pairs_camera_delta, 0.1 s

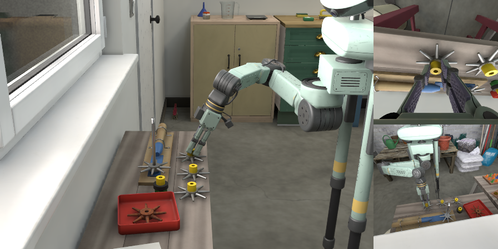R 22 77 1530, -44 86 27, 10 35 -93, 24. Base. Camera 644, 0 -94 -35

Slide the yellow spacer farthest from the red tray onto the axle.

position x=+0 y=-4 z=-1 grip=-6
